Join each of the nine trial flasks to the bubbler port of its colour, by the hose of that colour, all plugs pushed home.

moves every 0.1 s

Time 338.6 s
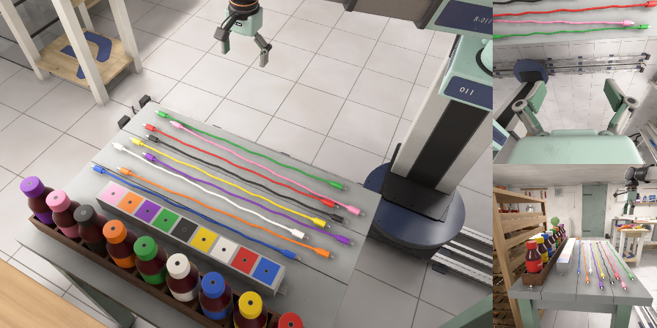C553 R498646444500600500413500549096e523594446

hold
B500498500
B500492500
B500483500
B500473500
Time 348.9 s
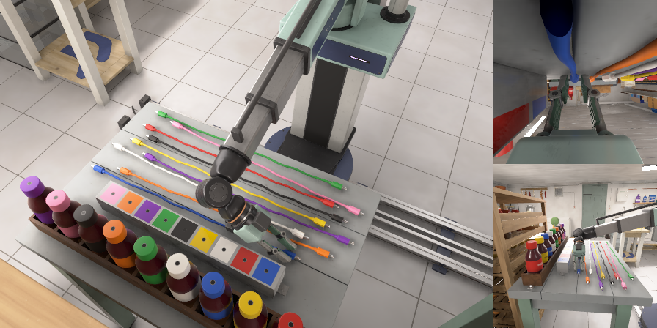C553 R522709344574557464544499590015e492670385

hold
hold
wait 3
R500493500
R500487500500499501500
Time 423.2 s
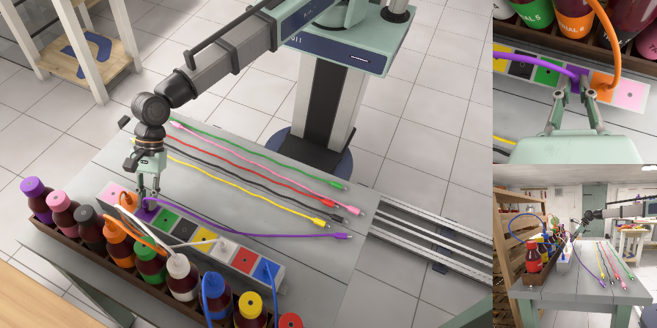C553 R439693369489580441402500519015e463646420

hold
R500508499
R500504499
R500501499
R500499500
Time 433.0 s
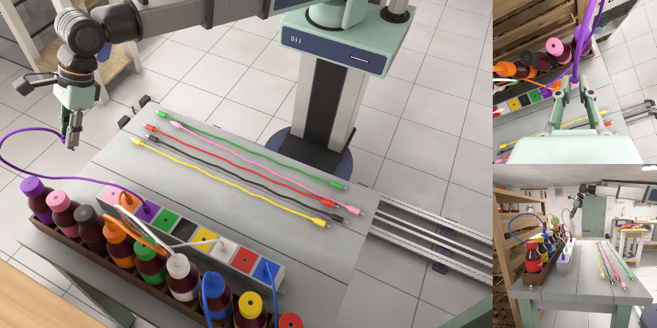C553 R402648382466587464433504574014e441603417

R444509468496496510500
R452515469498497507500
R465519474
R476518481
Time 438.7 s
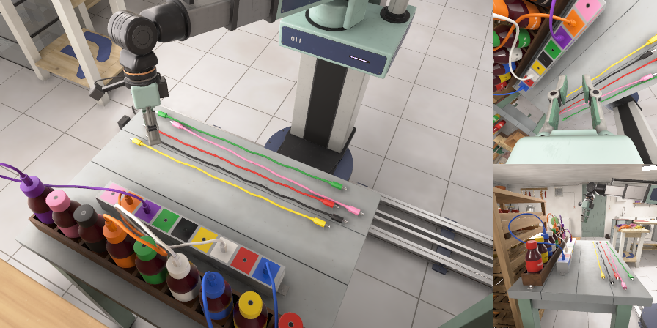C553 R450657391504597475471525592027e466606422

R585524480504517470500
R584525477504517471500
R584525476504517471500
R583525476504518471500
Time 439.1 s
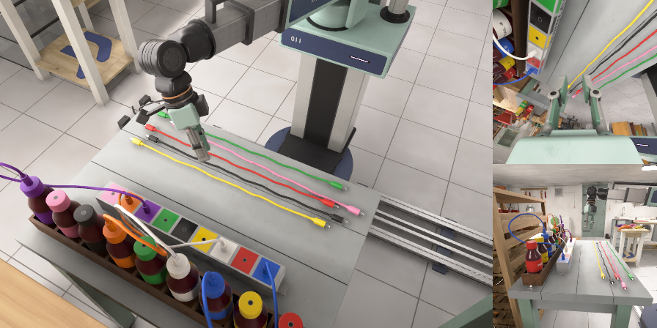C553 R478665384530592476498526596027e477615417

R583524476504518470500
R583524475504518470500
R583524475503517471500
R583524474503517472500
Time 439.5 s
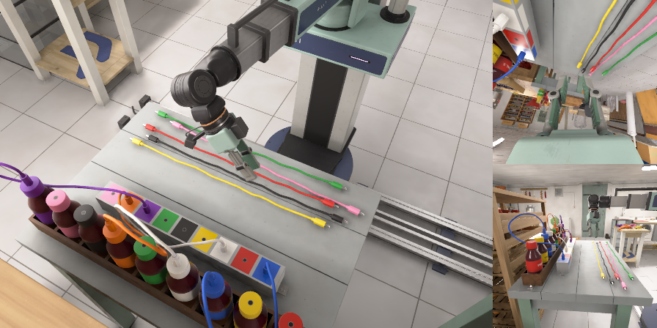C553 R505673377553580471524518595027e489628413

R583524475503517472500
R582525475503515475500
R580527476502513479500
R567535479502509484500
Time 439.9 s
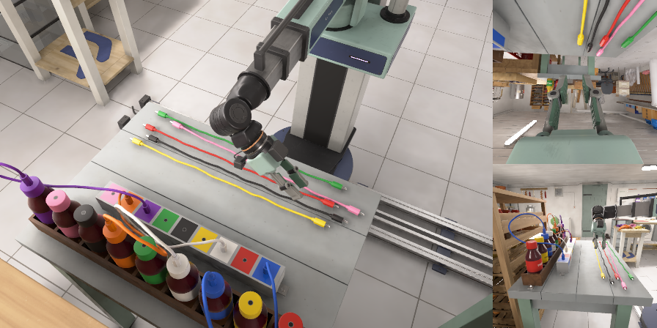C553 R532681369568564463544505590027e505642411

R544545486501506490500
R522549492501504494500
R507543497
R502530499
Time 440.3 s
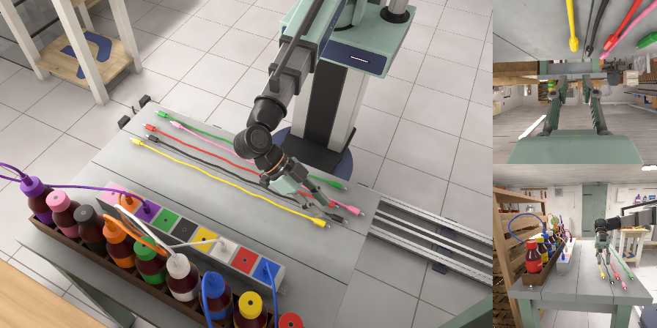C553 R543695365571558460549500587027e513657410

R500516500
hold
hold
hold
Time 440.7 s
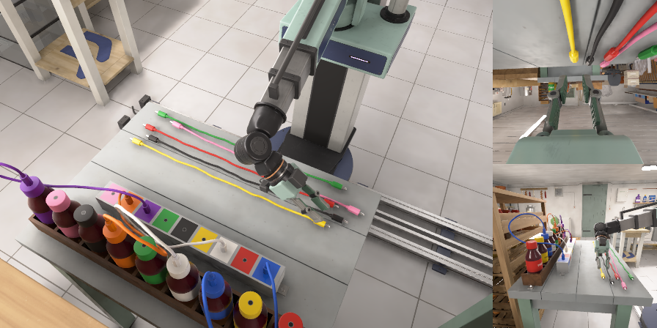C553 R543699365571558460549500587027e513660410

hold
R501507499500499500500
R501513500
R501519500499498500500
R500521500
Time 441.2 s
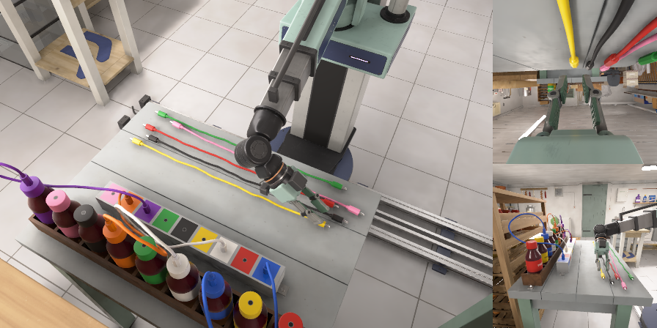C553 R543702365572558461548500588027e513663409

R500521500
R500520500
R500513500
hold
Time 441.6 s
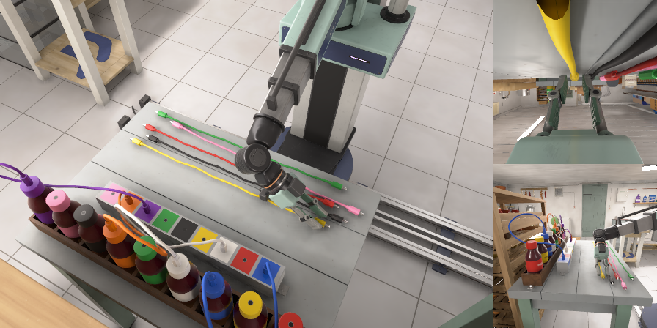C553 R543709365572557461548500588027e513668409

hold
R500500500500500500473
hold
hold
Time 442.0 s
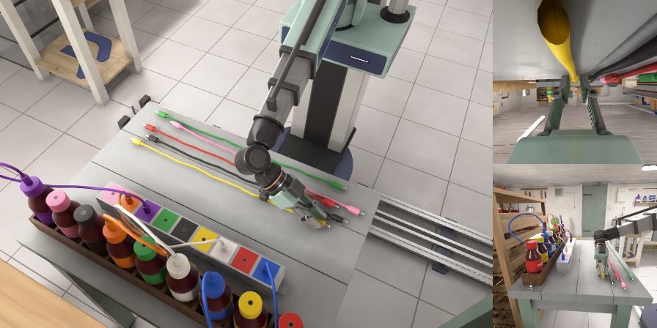C553 R543709365572557461548500588015e513669409

hold
hold
hold
R500492500
R500482500500499501500
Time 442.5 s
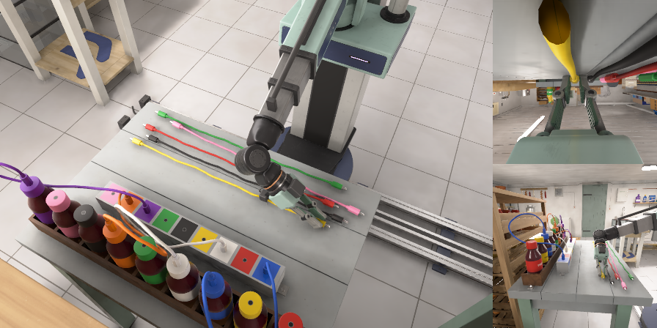C553 R543709365572557461548500588015e513669409

R498469497500496505500
R496460494499493511500
R490457486497489519500
R485458478496485525500
